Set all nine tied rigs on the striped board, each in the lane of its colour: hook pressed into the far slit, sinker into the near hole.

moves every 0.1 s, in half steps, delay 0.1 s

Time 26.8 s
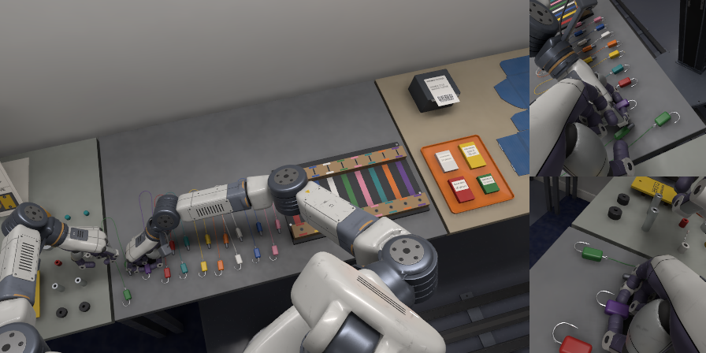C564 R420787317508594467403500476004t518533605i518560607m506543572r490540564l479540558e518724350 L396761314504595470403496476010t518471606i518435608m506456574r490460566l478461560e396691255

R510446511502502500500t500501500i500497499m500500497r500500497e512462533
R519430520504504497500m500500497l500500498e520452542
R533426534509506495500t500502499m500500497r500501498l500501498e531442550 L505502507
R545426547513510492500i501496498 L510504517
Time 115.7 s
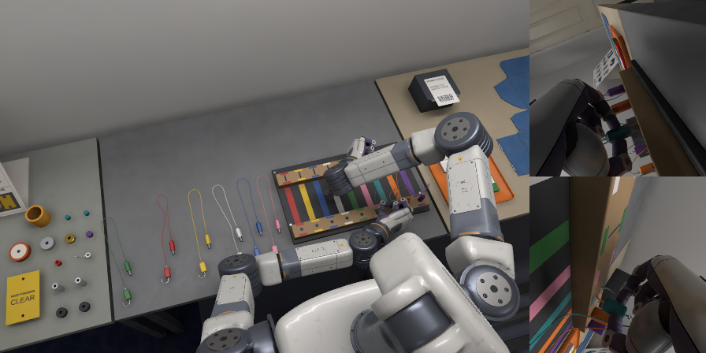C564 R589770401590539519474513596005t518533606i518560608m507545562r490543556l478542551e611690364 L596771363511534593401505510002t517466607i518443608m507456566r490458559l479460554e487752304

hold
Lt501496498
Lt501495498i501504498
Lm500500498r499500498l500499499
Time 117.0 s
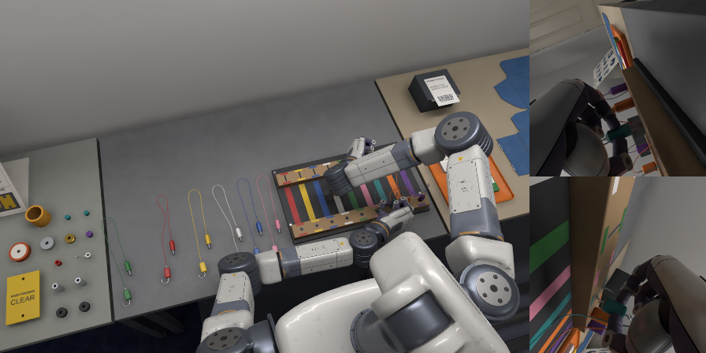C564 R588770401590539519474513596005t518533606i518560608m507545562r490543556l478542551e611689364 L596769363511534593401505510002t518466607i518443607m507456565r490458558l478459553e486752304

R500490500 L500446500
R500490502 L500444500
R500490502 L500454500
R500492500e498490500 L502466500
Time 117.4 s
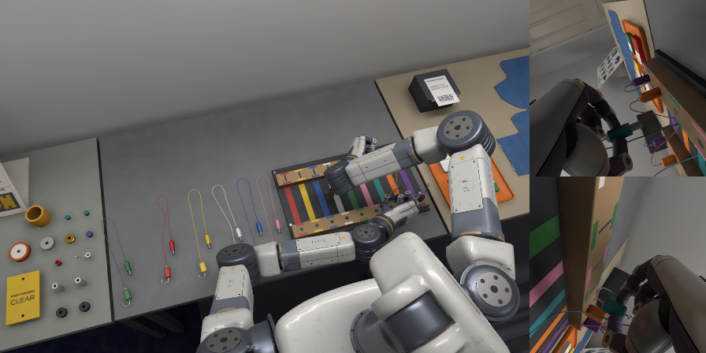C564 R588768401590539519474513596005t518533606i518560608m507545562r490543556l478542551e612688364 L596758363511534593401505510002t518466607i518443608m507456566r490458559l478460553e486748309

L502482500e501490510
Le499496508
hold
hold
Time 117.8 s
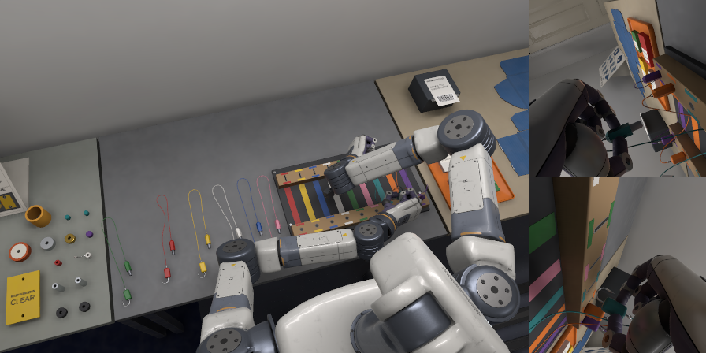C564 R588767401590539519474513596005t518533606i518560608m507545562r490543556l478542551e612687364 L596755363511534593401505510002t518466607i518443608m507456566r490458559l478460553e486746311

R500498500
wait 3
R498500500
hold
hold
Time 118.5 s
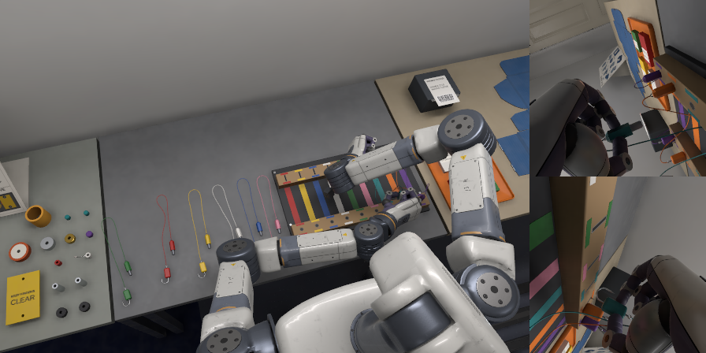C564 R588767401590539519474513596005t518533606i518560608m507545562r490543556l478542551e612687364 L596755363511534593401505510002t518466607i518443608m507456566r490458559l478460553e486746311

hold
R500502500 L500508500
R502504500 L498516500
R502506500 L498530500500500498500
R500506500 L500540500
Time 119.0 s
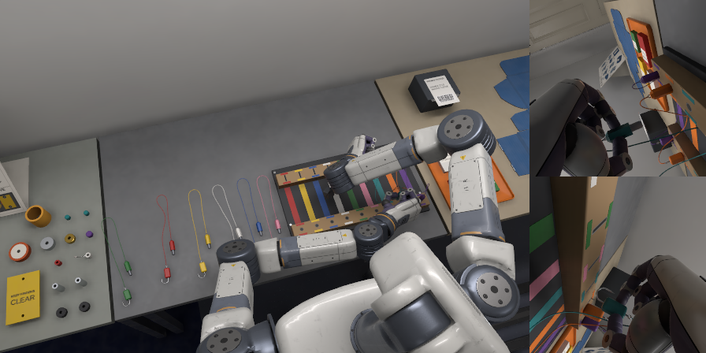C564 R588767401590539519474513596005t518533606i518560608m507545562r490543556l478542551e612687364 L596756363511534593401505510002t518466607i518443608m507456566r490458559l478460553e486746310

R500508500 L500546500
R500510500 L500546500
R500510500500502500500 L498540500
R500508500 L498534500
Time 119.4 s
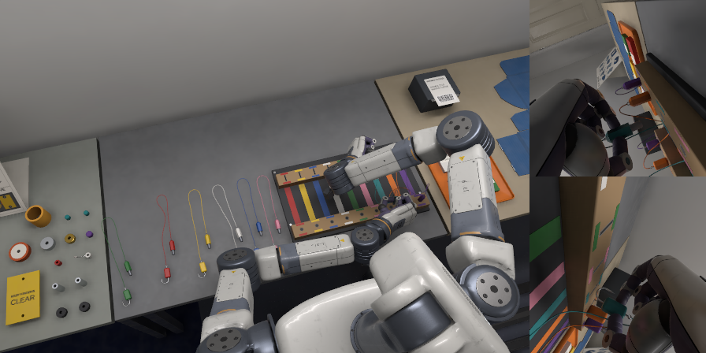C564 R588769401590539519474513596005t518533606i518560608m507545562r490543556l478542551e611689364 L596765363511534593401506510002t518466607i518443608m507456566r490458559l478460553e486750306

R500506500 L500524500
R500506500 L500518500
L500510500
R500504500 L500506500
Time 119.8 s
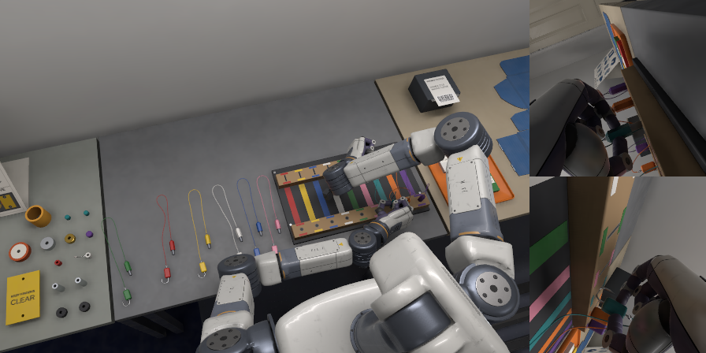C564 R588770401590539518475513596005t518533606i518560608m507545562r490543556l478542551e611690364 L596770363511534593401506510002t518466607i518443608m507456566r490458559l478460553e486753303

hold
hold
hold
hold
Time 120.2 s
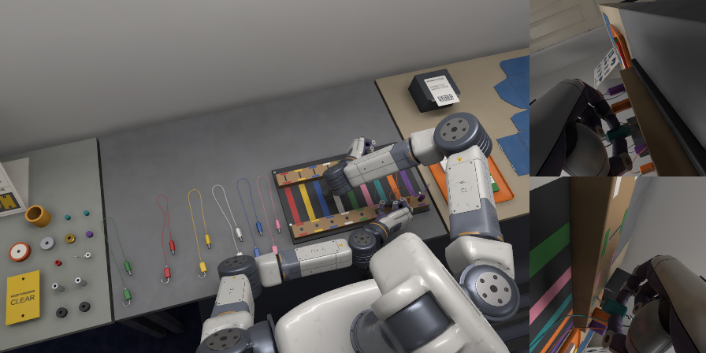C564 R588771401590539518475513596005t518533606i518560608m507545562r490543556l478542551e611690364 L596771363511534593401506510002t518466607i518442608m507456566r490458559l478460553e487753303

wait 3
Rt500508496i502491495m500500501r500500501l500500501 Lt500496498i501505498m500500501l501500501
Rt501517491i503484490m500499502r500499502 L500502502t500492496i501508495
Rt502525484i505477483r500499501 Lt501488494i503512493m500499499r500500499l501500500
Rt503525484i505476482 Lt501487494m500499498r500500498l500499498
Rt503525484m500501499r500501499 Lm500500497
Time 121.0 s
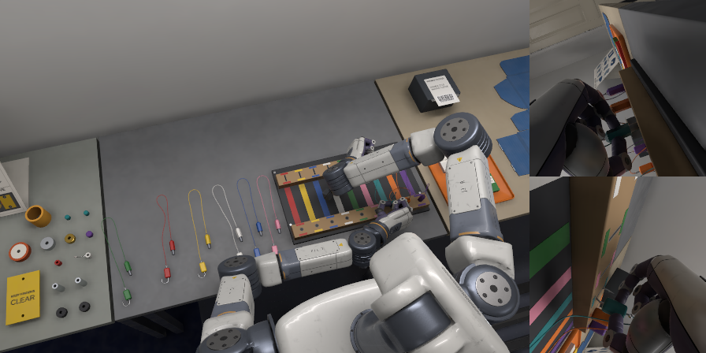C564 R588771401590539518475513596004t517534606i520560608m507544564r490542557l478542552e611690364 L596771364511534593401506510001t517465606i519443607m507456567r490458559l479460554e487753303

Lm500500498r500499498
Rt504526483 Lm500499498l500499499
R500500502l501500499 L500502500
R500502502
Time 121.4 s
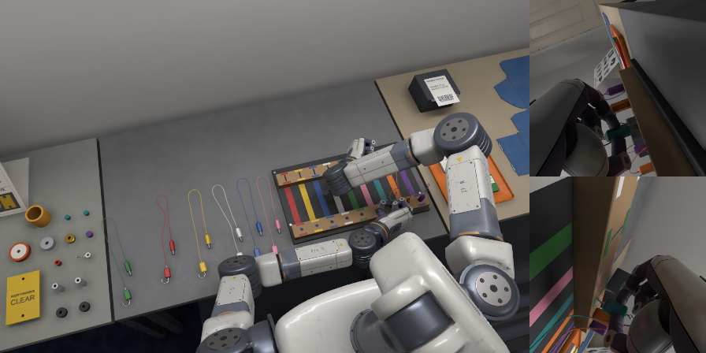C564 R588771400590539518475513596004t517534606i518560608m507545563r490543557l478542551e611690364 L596771364511534593401506510001t517465606i519443607m507455563r490457557l478458551e487753303

R500504502
R500508502 L498504500t502486492i503514491
R500512502 L498506500t502488494i502512493r500500499
R502516502e506520497 L498510500t502487493i503513492
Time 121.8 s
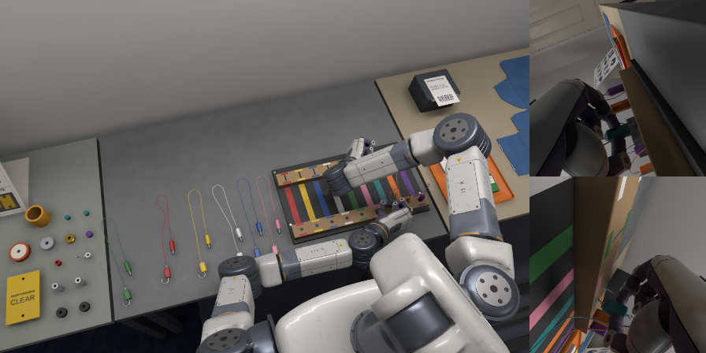C564 R588771401590539518475513596004t517534607i518559608m507545563r490543556l478542551e610691364 L596771363511534593401506510001t517464606i519443607m507455563r490457557l478458551e487753303

R502520500e508524497 L498514500t502485492i501516489
R502524500e504522497 L496514501t503483490i500519486
R500526500e498518498 L498512500t504481488i504520485
R502526500 L498514502t505479486i505522484
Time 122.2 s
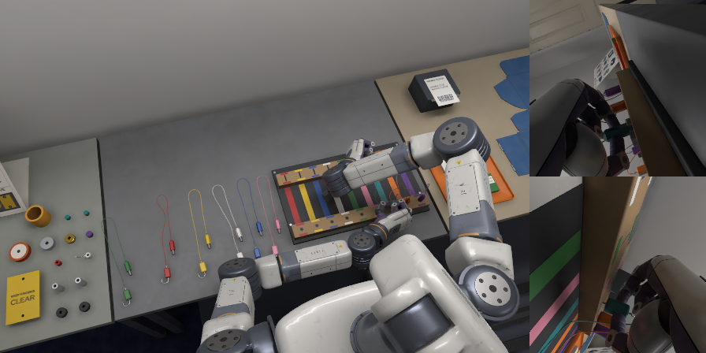C564 R588773401590539518475512596003t516535605i518560608m507545563r490543556l478542551e611694363 L596773363511534593401506510000t516464606i518443607m507455563r490457556l478458551e487754302

R502526500 L498516502t506477484i506524481
R502526500 L498520502
R504528497 L498524502
R504528497496498501500 L496526501
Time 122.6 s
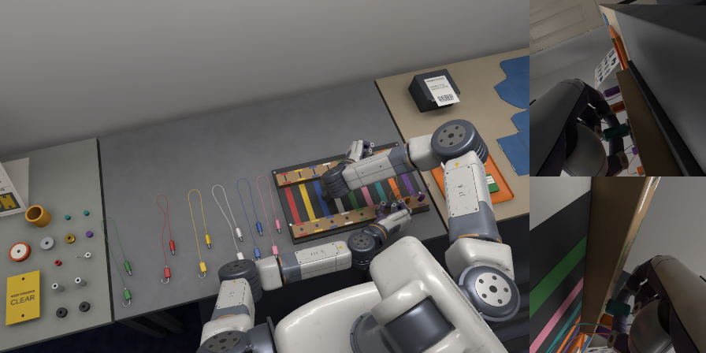C564 R588774401591538518476511596003t514535605i518560608m507545563r490543556l478542551e611695363 L596773363512533594401507510000t515463605i518443607m507455563r490457556l478458551e487754301

R505526495 L496526501t506477484i505524483
R505526495 L496526501
L496528503
hold
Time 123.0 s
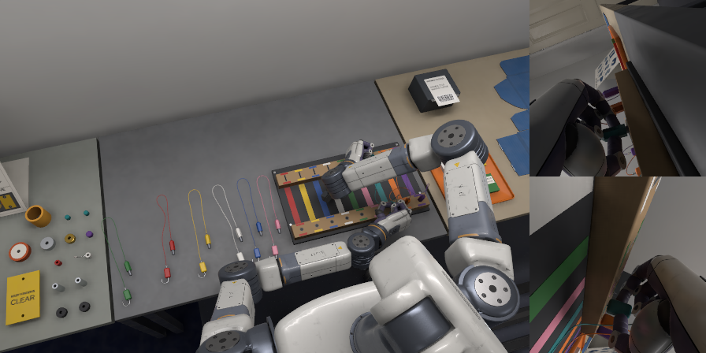C564 R588774401590539519475510596002t513536605i518560608m507545563r490543556l478542551e611695363 L596774363512533594401507510000t513462605i519442608m507455563r490457556l478458551e487754301

R505526495
hold
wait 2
L496526503
L496528503
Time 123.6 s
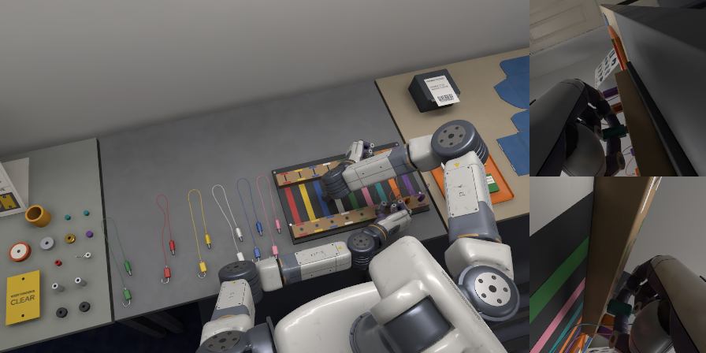C564 R588774401590539519475510596002t513536605i518560608m507545563r490543556l478542551e611696363 L596774363512533593401507510000t512462605i519442608m507455563r490457556l478458551e487754301

L497530504
L497532504
L497532504
hold
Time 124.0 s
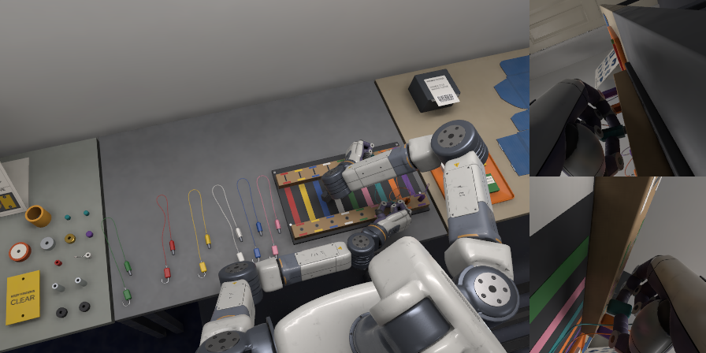C564 R588774401590539519475510596002t513536605i518560608m507545563r490543556l478542551e611696363 L596774363512533593401507510000t511462604i519442608m507455563r490457556l478458551e487755300

hold
L497530504
L497532504
L497534504e499504494
L497536506e499504494
L497536506e501506492
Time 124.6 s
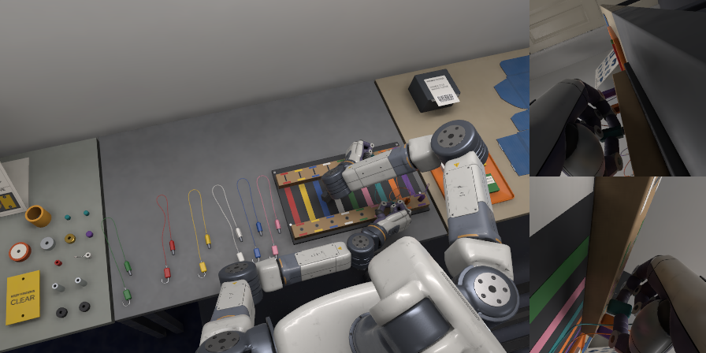C564 R588774401590539519475510596002t513536605i518560608m507545563r490543556l478542551e611696363 L596775363512533593401508510000t510462604i519443608m507455563r490457556l478458551e488755300

L497534506e501508490
Le501506492
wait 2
L497528504t506488493i503514492
L497524504t499500500i500501500
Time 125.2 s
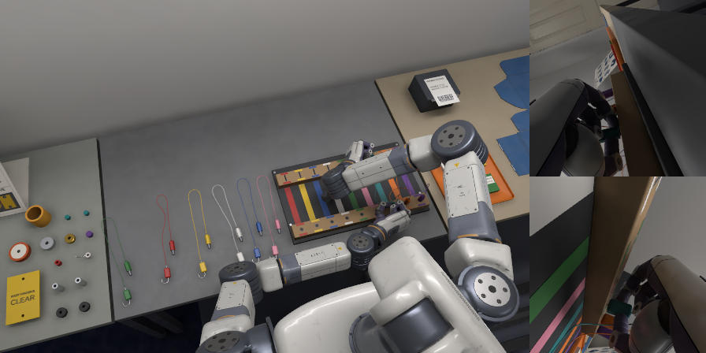C564 R588774401590539519475510596002t513536605i518560608m507545563r490543556l478542551e611696363 L596776363512533593401508510000t510462604i519443608m507455563r490457556l478458551e488755300

L497516506t500502500i500498500
L497506506t501504501i500496500
L499500506t503506501i500495500m500501503r500501502l500501501
L499492506t506505501i500496500m500501506r500503503l501502505
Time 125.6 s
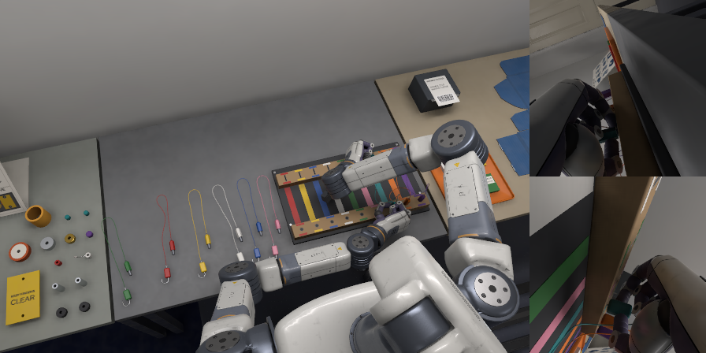C564 R588774401590539519475510596002t513536605i518560608m507545563r490543556l478542551e611695363 L596776363512534593401507510002t509465604i518440608m507455563r490457556l478458551e487755301

L501488506i500497500m500500506r500502506l500501503
L503486506t505501501i500499500m499500506r500501504l501502503
L503484504i500501500m499501505l501502503
L503482504m500501505r500500502
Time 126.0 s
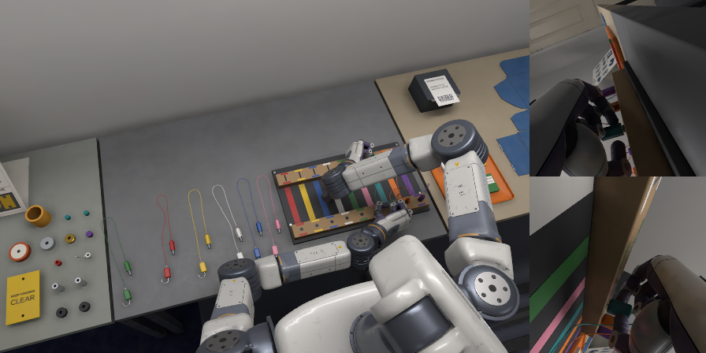C564 R588774401590539519475510596002t513536605i518560608m507545563r490543556l478542551e611695363 L595774363511534593401506510009t515470606i518435608m506455570r490460561l478460555e487754302

L503480504r500500502l500500502
L503480504m500500501r500500502l500500502
L503482504r500500502
L503486506r500500502l500500501
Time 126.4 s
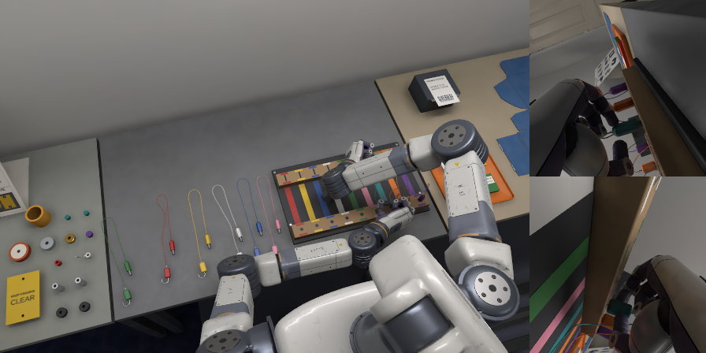C564 R588774401590539519475510596002t513536605i518560608m507545563r490543556l478542551e611695363 L596769363511534593401506510008t517470606i518437608m506457574r490460564l479461558e486752304

L503490506
L501494506
hold
hold
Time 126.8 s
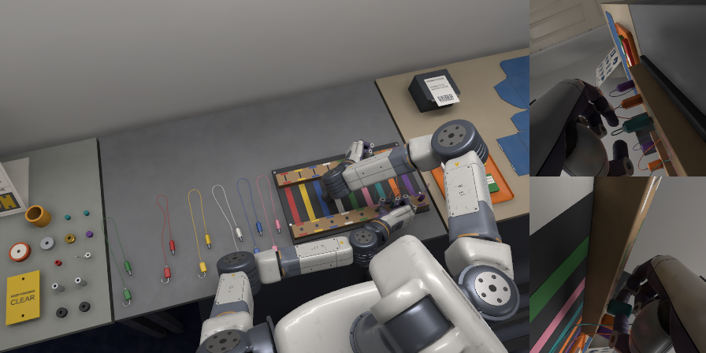C564 R588774401590539519475510596002t513536605i518560608m507545563r490543556l478542551e611695363 L596767363511534593401506510008t517470606i518437608m506457574r490460566l479461559e486751305

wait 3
L503506508
L503508508
hold
hold
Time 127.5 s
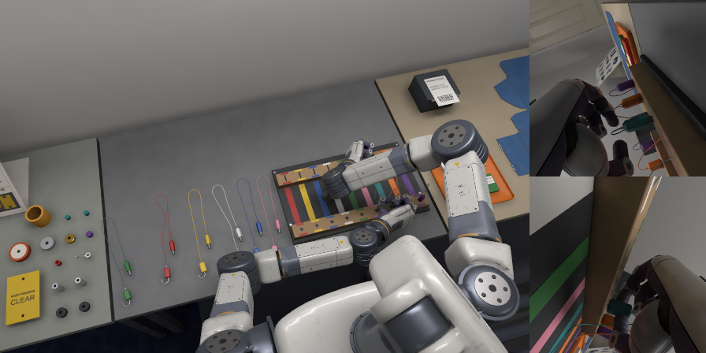C564 R588774401590539519475510596002t513536605i518560608m507545563r490543556l478542551e611695363 L596767364511534593401506510008t517470606i518437608m506457574r490460566l479461559e486751305

hold
Lt500495500i500505500
hold
L501504506i500505500
Li501505500
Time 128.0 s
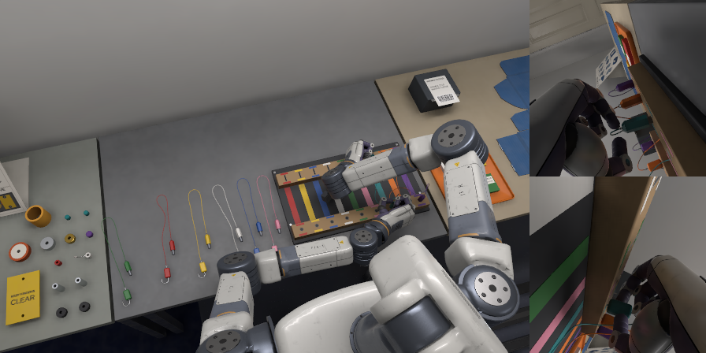C564 R588774401590539519475510596002t513536605i518560608m507545563r490543556l478542551e611695363 L596767364511534593401506510002t517466606i518441608m506457574r490460566l479461559e486751305

Lt501499500i501505500
Lt501502500i501505500
Lt500503500i500505499
Li501505499
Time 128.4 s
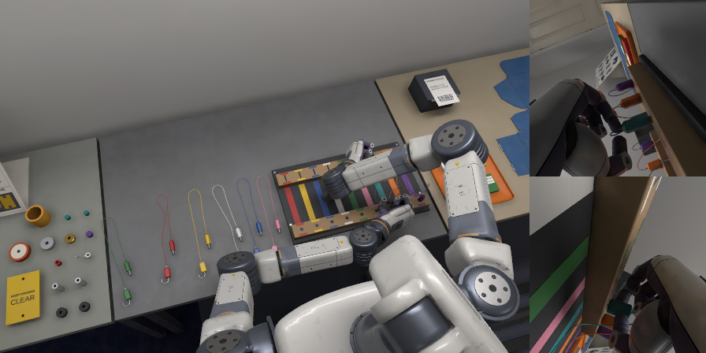C564 R588774401590539519475510596002t513536605i518560608m507545563r490543556l478542551e611695363 L596767364511534593401506510000t518466606i519446608m506457574r490460566l479461559e486751305

Li501505499
Lt500499500i500501500
Lt500496499i500502498m500500499
Lt501492497i501505496m500500497r500500497l501499498
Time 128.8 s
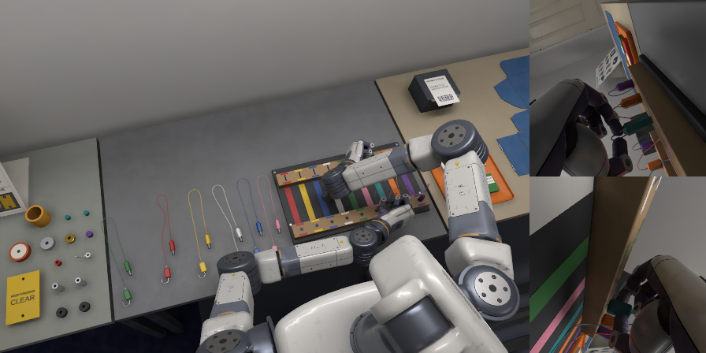C564 R588774401590539519475510596002t513536605i518560608m507545563r490543556l478542551e611695363 L596767364511534593401506510000t517467606i520450608m506457574r490460566l479461559e486751305

Lt501490495i502508494m500500497
Lt501491496i501508495m500500497r500500497l501499497
Lt500495498i500505497m500500497r500500497
Lt500497499i500503499m500500497l500500498
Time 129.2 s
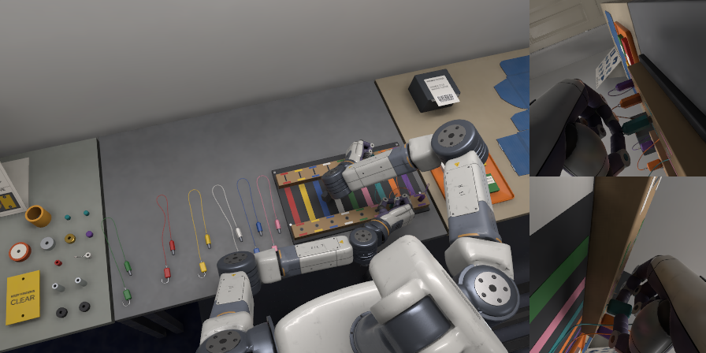C564 R588774401590539519475510596002t513536605i518560608m507545563r490543556l478542551e611695363 L596767364511534593401506510000t518462605i520452606m506457570r490460562l479460556e486751305

Lm500500497r500500497l500500498
Li500504498m500500497l500500498
L501506504m500500497r500499497l500499498
L501508504l500499498
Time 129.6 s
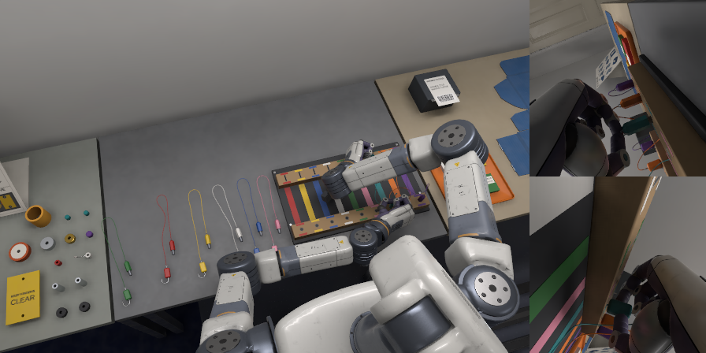C564 R588774401590539519475510596002t513536605i518560608m507545563r490543556l478542551e611695363 L596767364511534593401506510000t517462605i521452607m506457566r491460559l479460554e486751305

L501514504t501495498m500499498
L499518504t501494498i499505497m500499498r499499499l500499499
L499524504t501493497r499499499l500499499
L497528506t501492497i500507496m500499499
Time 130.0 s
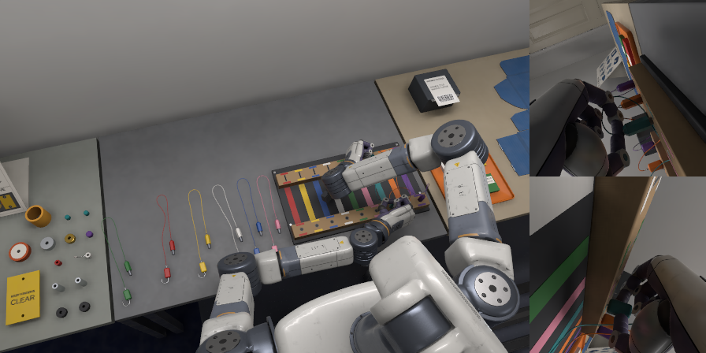C564 R588774401590539519475510596002t513536605i518560608m507545563r490543556l478542551e611695363 L596767364512534593401507510000t517462605i521453606m506456564r490458557l478459552e487751305

L497530506t502491496i501508495r500499499
L497528506i501509494
L497530506r500499499
L497532506
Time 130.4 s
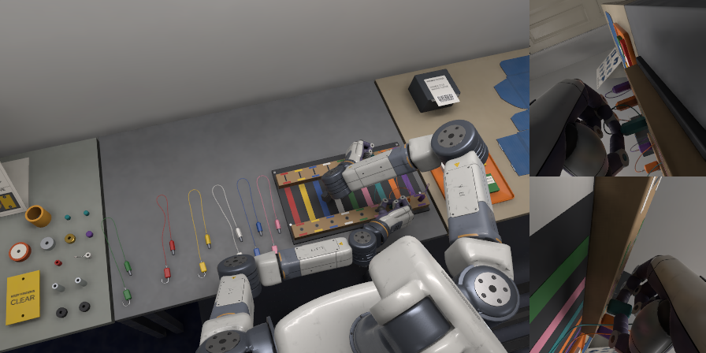C564 R588774401590539519475510596002t513536605i518560608m507545563r490543556l478542551e611695363 L596769364512533594401507510000t516461606i520452607m506455563r490458556l478458551e487752304

L495536507
L495538507
hold
hold
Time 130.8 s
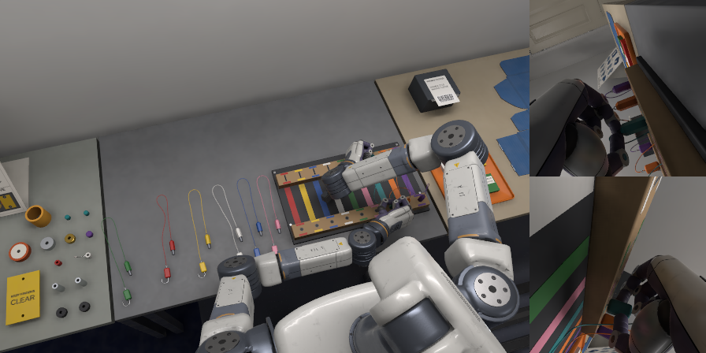C564 R588774401590539519475510596002t513536605i518560608m507545563r490543556l478542551e611696363 L596769364512533594401507511000t517461606i520452607m506455563r490457556l478458551e487752304

hold
hold
hold
hold
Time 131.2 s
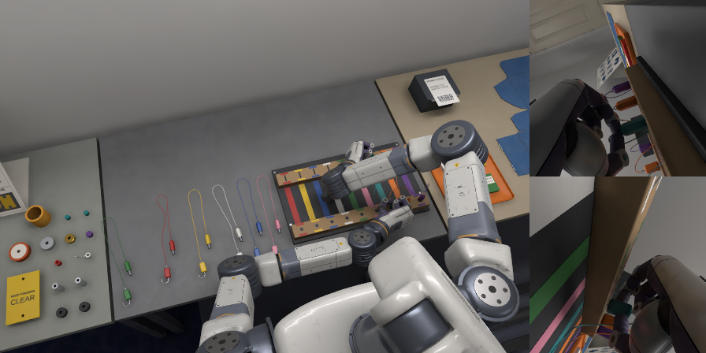C564 R588774401590539519475510596002t513536605i518560608m507545563r490543556l478542551e611696363 L596769364512533594401507511000t517461606i520452607m506455563r490457556l478458551e487752304

hold
hold
R505522495t505515492i503483490 L495534505i501508494
R505518495t501503499i501496499 L495530505t501498498i500500497m500501504r500502502l501501502
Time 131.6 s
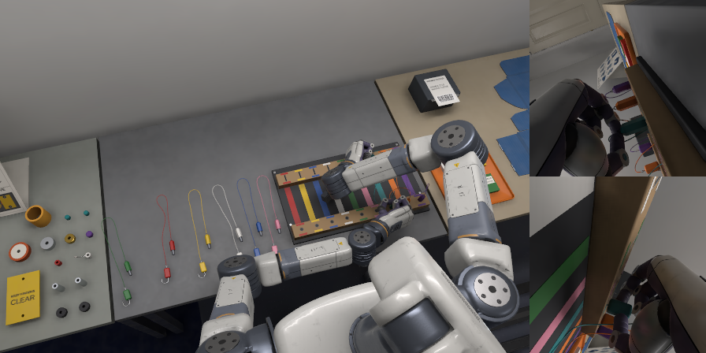C564 R588774401590539519475510596002t513536605i518560608m507545563r490543556l478542551e611696363 L596769364512533594401507511000t517461606i520452607m506455563r490457556l478458551e487752304

R505512495t500498500i500501500 L495524505t501505501i498489500m500500506r500502506l500501503
R506506497t500495502i498503500 L497516504t501510502i498485501m500502507r500502509l500502504e496498501
R504498497t501493502i499505499m500499502r500499501l500499501 L498510502i498485502m500500504l500501503e498496502
R502492498t502494501m500499505r500500503 L502504502t500505500i498487503m500500502r500500504e500498502
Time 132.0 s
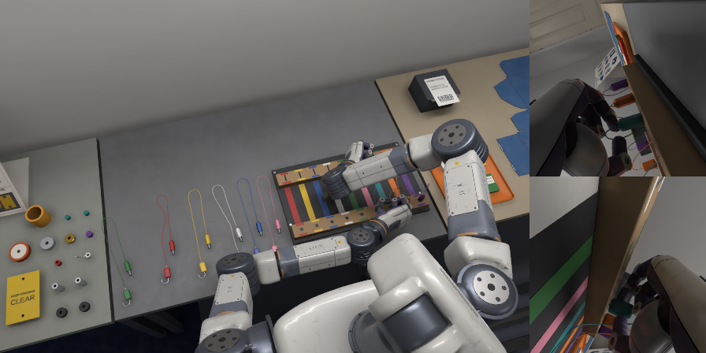C564 R588775400590539519475512596007t512533606i517564609m507545563r490543556l478542551e611695363 L595770364512535593401507510004t517468607i518441606m506456570r490460563l478460555e486752304

R494484497t504497500m500498507r500499504l500499504 L502492502m500500502l500500502e500498502
R481478496m500499507l500499503 L500490498i500500501m500500504r500500501
R475474495498498502500i500499499m499500505r500497504l501499506 L497490496i500503500l500500502
R477472495495494505500t501499500m499500503r500498504 L499488494m500500502
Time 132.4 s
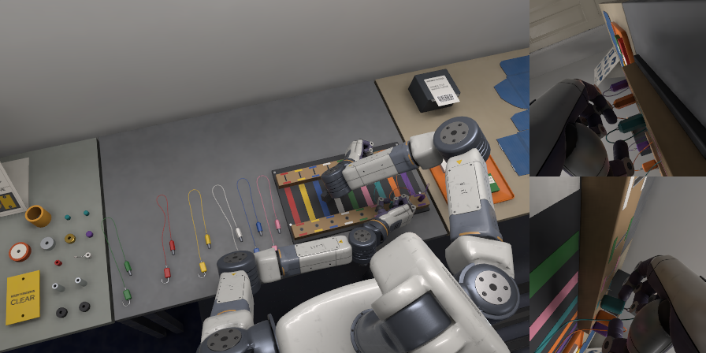C564 R586771400590539519475513596012t516528606i517567608m507543571r490542560l478540554e611694363 L595769365511534593401506510011t517470606i517433608m506456573r490460566l478460557e486751305

R485470496489490508500i500499500m500500502r500499505l501499504 L498480488l501500501
R492470497483486512500r500500502l500500502 L498472482l501500501
R493470495478484515500r500500502l500500501 L489462475496498501500
R489474493476482517500e549456487 L474458471492498499500l500501501e493494505
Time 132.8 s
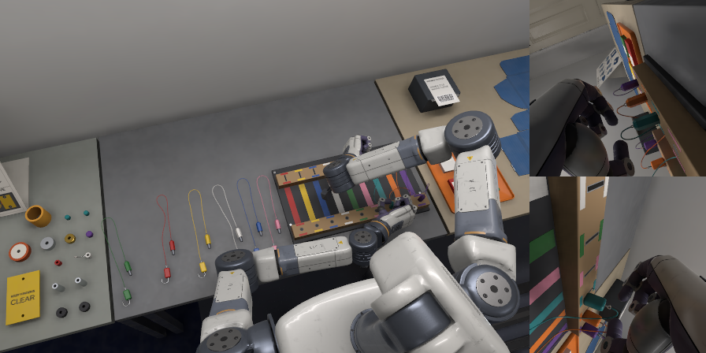C564 R583765399586547522466519592012t517528606i517566608m506543574r490540565l479539559e615688363 L595764362511534593401506510010t517470606i517435608m506456574r490460566l479460559e485750306

R481478490474480520500 L453460468484498500500e455482514
R474480485474478520500 L433466467478498499500e438476516
R467482482474478520500 L413472465472496500500
R463484481474478520500 L400480463466494501500
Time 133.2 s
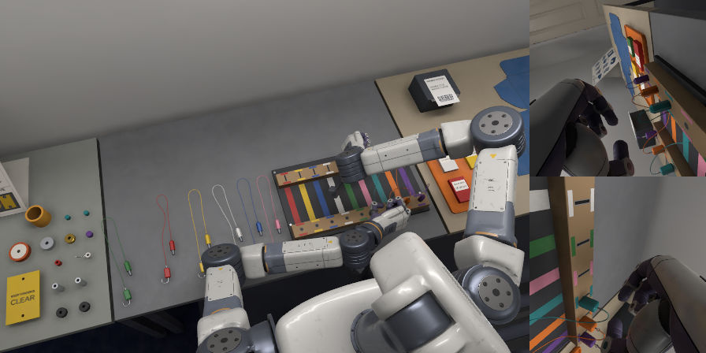C564 R579761396576561524450529582012t517528606i517566608m506543574r490540566l479539559e624680361 L585757355510545589401507507010t517470606i517435608m506456574r490460566l479461560e477747308

R459484479474478520500 L394484462464494501500
R455482478474478518500 L392486464464496501500
R452482476474480518500 L394486464464496501500
R450482476474480520500 L395486466464494501500
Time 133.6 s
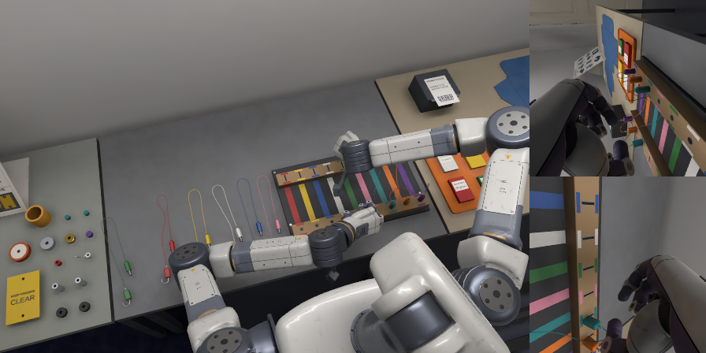C564 R570758392563574522435535567012t517528606i517566608m506543574r490540566l479539559e629677358 L563754347507565575400508503010t517470606i517435608m506456574r490460566l479461560e459742307

R448480475474480520500e509484495 L399488469464494501500
R446480473472478520500 L398490475464494501500
R442480471472478520500 L399496483464494501500e407438468
R439482468474478520500 L400502491464494501500
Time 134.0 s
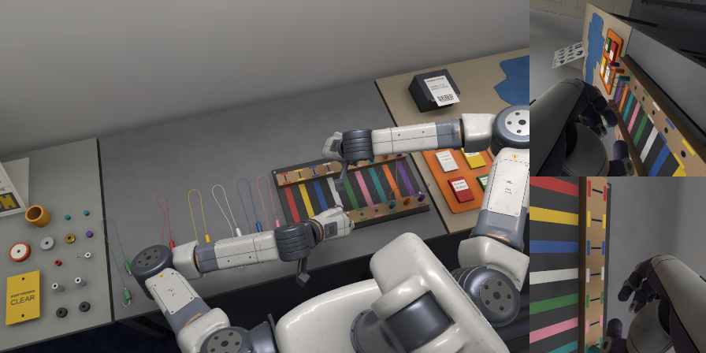C564 R558754386550585516421537550012t517528606i517566608m506543574r490540566l479539559e631674357 L543752340505582558400508497010t517470606i517435608m506456574r490460566l479461560e440734303

R438486462474480520500 L401508501464494501500
R441494453474480520500 L404510507464494501500
R444502445474480520500 L409512510464496501500
R447512436474478520500 L411512512464496499500
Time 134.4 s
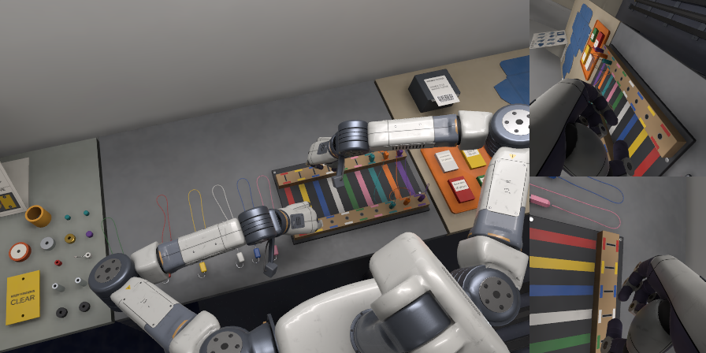C564 R546752378536593507411533531012t517528606i517566608m506543574r490540566l479539559e629675358 L523754339503593536401506492010t517470606i517435608m506456574r490460566l479461560e424721294

R448518430472478518500 L415512511464494499500
R446522426472478518500e479526509 L419512511464494501500
R445524423474480520500 L423512510464496501500e483480482
R443524421474480520500e477540509 L427512510464496501500e488482485
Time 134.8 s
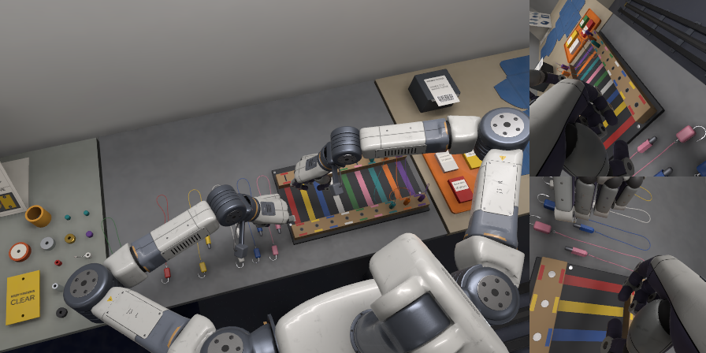C564 R534756363524597494404525511012t517528606i517566608m506543574r490540566l479539559e626680360 L506757341502599512401504487010t517470606i517435608m506456574r490460566l479461560e416714287

R443524417474478520500e473552510 L431508509464496501500e493480493
R443530419474478520500e471558508 L434512507464496501500
R448536426474480520500 L437510508466494501500
R453542436476482517500 L441512508468494500500
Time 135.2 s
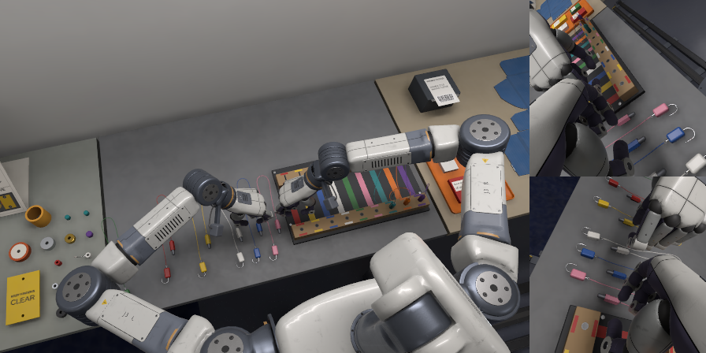C564 R522761346513597479401512493012t517528606i517566608m506543574r490540566l479539559e620689362 L492758341502599487401500484010t517470606i517435608m506456574r490460566l479461560e414711285

R465548448480484515500 L448510507474496499500
R475546461483488512500 L456508506480498501500
R487538476491492507500 L470506504488500502500
R494526487494496503500 L482504502492500501500
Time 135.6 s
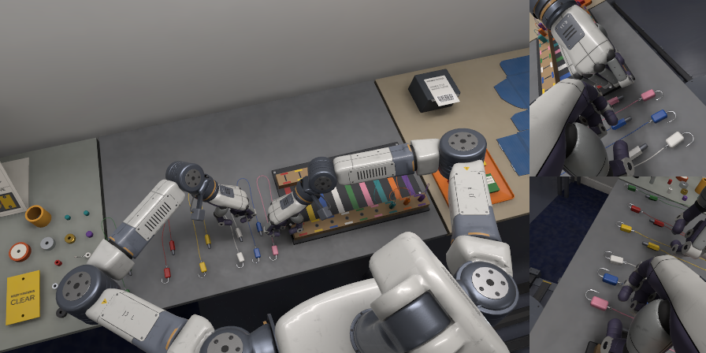C564 R515770336507594467402501482012t517528606i517566608m506543574r490540566l479539559e615702361 L482760342503596471402497481010t517470606i517435608m506456574r490460566l479461560e414710285

R497514494 L492502501
L496500501
hold
hold
hold
